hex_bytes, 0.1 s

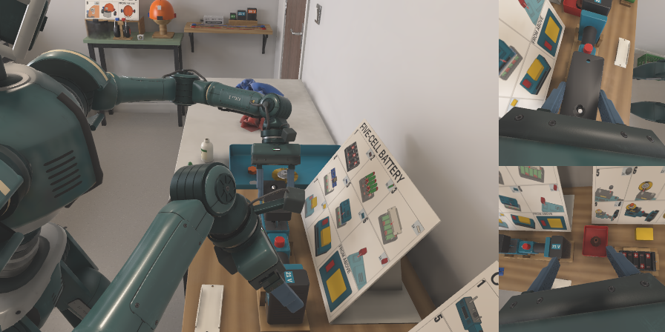R 62 434 407, 51 84 16, 30 0 -95, 88. L 80 519 738, 2 82 -57, -100 0 -5, 57. Base. Camera 1511, 2 51 86, 100 -4 0

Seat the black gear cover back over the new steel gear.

8008008008008008003407EE80582380080080092D800800800
